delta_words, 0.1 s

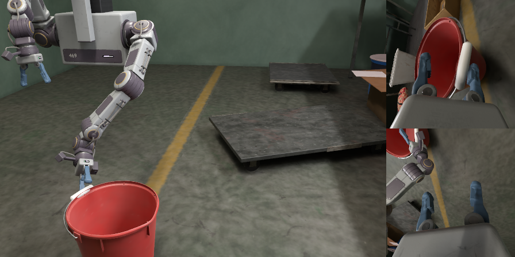R -554 286 1106, 11 99 -13, -99 12 6, 72. L -368 592 907, 22 45 -86, -47 83 31, 72. Base. Camera 872, -1 39 92, 100 2 0

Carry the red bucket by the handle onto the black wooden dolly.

R right 1 L right 10 up 34 near 7 tipaway 1 cw 2 tipleft 4 close 38
